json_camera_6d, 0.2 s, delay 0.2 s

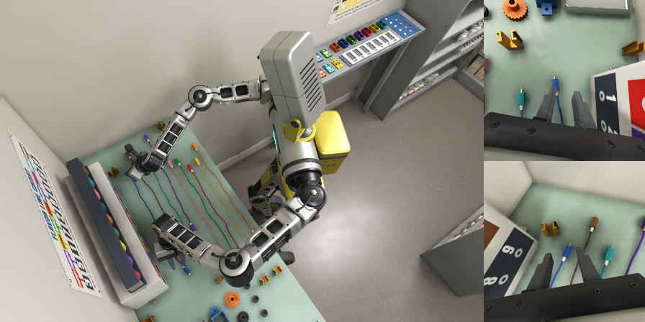R -455 33 1334, -63 15 76, 37 -80 47, 40. L -226 370 1163, 10 79 61, -94 28 -20, 28. Base. Camera 1277, 5 -48 -88
{"right": {"position": [-0.455, 0.033, 1.334], "rotation": [-0.678, -0.579, -0.454, 0.372, -0.802, 0.467], "gripper": 0.040}, "left": {"position": [-0.226, 0.370, 1.163], "rotation": [0.329, 0.548, -0.769, -0.938, 0.280, -0.202], "gripper": 0.028}, "base": [0.000, 0.000, 0.000]}

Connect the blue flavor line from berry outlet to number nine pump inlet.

{"right": {"position": [-0.462, 0.043, 1.353], "rotation": [-0.660, -0.614, -0.432, 0.431, -0.781, 0.451], "gripper": 0.037}, "left": {"position": [-0.222, 0.370, 1.170], "rotation": [0.485, 0.492, -0.723, -0.858, 0.428, -0.284], "gripper": 0.028}, "base": [0.000, 0.000, 0.000]}
